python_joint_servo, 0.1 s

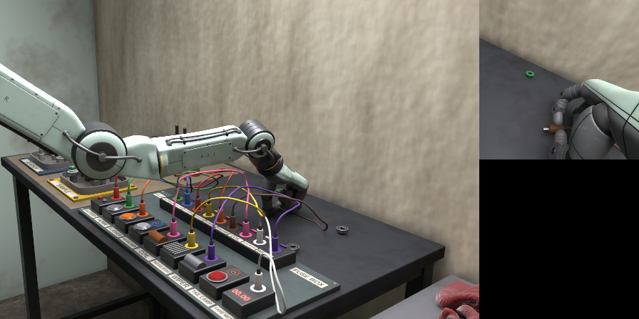R joints 43 45 50 16 -60 -8, 697 -474 -3, 11 15 -98, 82 -58 0, 0, tips 20 43 127, 33 64 129, 8 53 77, -13 50 68. Torso joints 624. Base. Camera -471 -829 476, 89 36 -27, 38 -93 2
arm.servo_j([0.757, 0.794, 0.881, 0.274, -1.054, -0.138])
arm.gripper.move(0.000)
arm.move_thumb(0.020, 0.043, 0.127)
arm.move_index(0.033, 0.064, 0.129)
arm.move_middle(0.008, 0.053, 0.077)
arm.move_ring(-0.013, 0.050, 0.068)
torso.move(0.624)
base.move(0.000, 0.000, 0.000)

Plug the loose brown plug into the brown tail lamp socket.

arm.servo_j([0.758, 0.794, 0.904, 0.271, -1.076, -0.132])
arm.move_thumb(0.025, 0.058, 0.120)
arm.move_index(0.028, 0.052, 0.123)
arm.move_middle(0.008, 0.054, 0.076)
